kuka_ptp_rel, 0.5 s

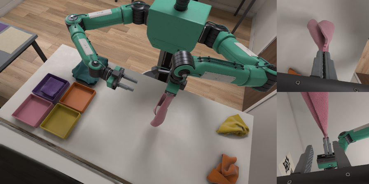R joints 87 51 -88 105 -12 39 -82, 571 -59 353, -3 99 -11, -100 -3 0, 40. L joints 111 32 -86 96 110 -103 -23, 561 123 395, 0 -1 -100, -100 -1 0, 3. Torso joints 609. Base. Camera 976 118 1049, -47 -17 -86, -41 91 4

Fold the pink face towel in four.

R: PTP_REL {A1 -0.76, A2 -1.05, A3 0.71, A4 0.12, A5 0.36, A6 -1.18, A7 -0.49}
L: PTP_REL {A1 0.39, A2 0.57, A3 0.23, A4 -0.30, A5 0.27, A6 -0.67, A7 -0.91}
L: GRIP(3.3)
